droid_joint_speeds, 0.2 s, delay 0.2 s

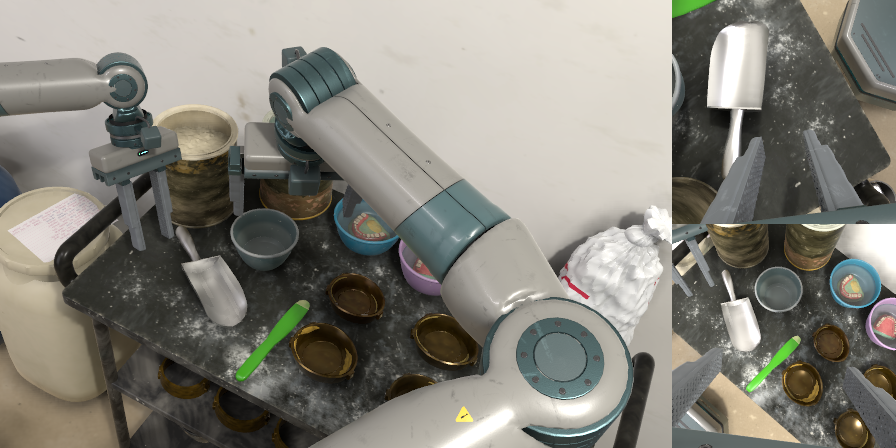R joints 112 39 -94 105 96 -77 35, 651 -141 314, 32 20 -93, 53 -85 0, 128. L joints 83 27 -86 72 102 -85 -66, 682 124 80, -18 -27 -94, -94 34 8, 42. Torso joints 571. Camera 39 -443 961, 66 26 -70, 46 -88 10

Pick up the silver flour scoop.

[0.00, 0.00, 0.00, 0.00, 0.00, 0.00, 0.00, 0.00, 0.09, -0.48, -0.23, -0.57, -0.29, -0.20, -0.40, 0.67, 0.000]
